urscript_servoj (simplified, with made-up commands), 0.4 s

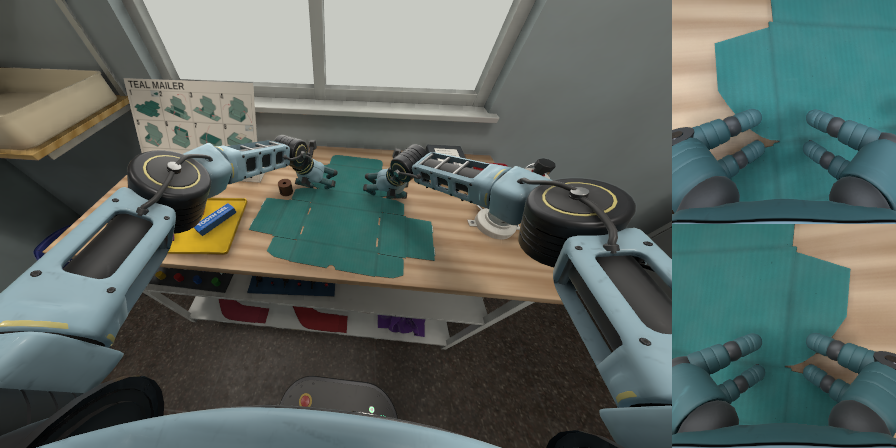R joints 88 14 -112 53 -93 42 -42, 702 -87 13, 50 16 -85, 1 -98 -18, 39, tips 19 -27 112, 19 28 112, -19 28 112, -19 -28 112. L joints 90 12 -122 42 -62 37 -76, 721 117 13, 47 -25 -85, -20 -96 17, 39, tips 19 27 112, 19 -28 112, -19 -28 112, -19 28 112. Torso joints 604. Base. Head 6 50. Camera 129 8 519, 63 6 -77, 10 -100 0
right: servoj([1.5417, 0.2376, -1.9588, 0.9192, -1.6205, 0.7320, -0.7259])
right: rq_move(167)
right: set_thumb([0.019, -0.027, 0.112])
right: set_index([0.019, 0.028, 0.112])
right: set_middle([-0.019, 0.028, 0.112])
right: set_ring([-0.019, -0.028, 0.112])
left: servoj([1.5720, 0.2091, -2.1366, 0.7256, -1.0792, 0.6466, -1.3255])
left: rq_move(166)
left: set_thumb([0.019, 0.027, 0.112])
left: set_index([0.019, -0.028, 0.112])
left: set_middle([-0.019, -0.028, 0.112])
left: set_ring([-0.019, 0.028, 0.112])
set_torso([0.604])
set_base([0.000, 0.000, 0.0000])
set_head([0.0983, 0.8804])

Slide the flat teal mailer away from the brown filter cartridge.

right: servoj([1.6254, 0.3781, -2.0436, 1.2097, -1.6978, 0.6826, -0.5935])
right: set_thumb([0.019, -0.028, 0.112])
right: set_index([0.019, 0.027, 0.112])
right: set_middle([-0.019, 0.031, 0.114])
right: set_ring([-0.019, -0.027, 0.112])
left: servoj([1.7437, 0.2994, -2.2972, 1.1547, -1.3320, 0.5130, -0.8301])
left: rq_move(167)
left: set_thumb([0.019, 0.028, 0.112])
left: set_index([0.019, -0.027, 0.112])
left: set_middle([-0.019, -0.030, 0.114])
left: set_ring([-0.019, 0.027, 0.112])
set_base([0.000, 0.000, -0.0001])
